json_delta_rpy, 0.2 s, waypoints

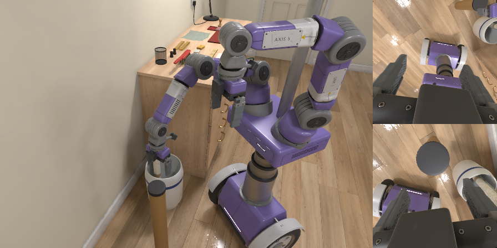R 557 -82 756, 0 0 -100, 47 -88 0, 94. L 420 170 1170, 0 0 -100, 0 -100 0, 94. Camera 799 687 1604, -35 -72 -60, -90 43 1

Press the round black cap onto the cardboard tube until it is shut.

{"right": {"position": {"x": -3.1, "y": -1.9, "z": 8.0}, "rotation": {"roll": -0.1, "pitch": 0.0, "yaw": 0.0}}, "left": {"position": {"x": 0.4, "y": 0.3, "z": 0.2}}}
